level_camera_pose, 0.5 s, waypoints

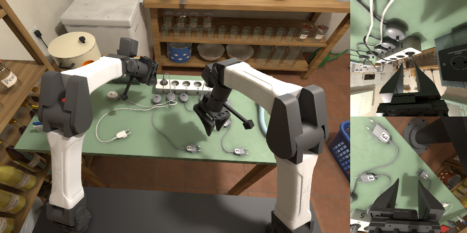R 147 585 343, -18 97 -14, -80 -22 -56, 49. L -102 576 597, 54 65 54, -73 5 68, 29. Camera 1496, 0 82 57, 100 0 0
R537646336482597486420478444049 L475644399554565554427505568029

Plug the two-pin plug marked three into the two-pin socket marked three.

R547650331525597493465503406046 L456641376539577551410519541029
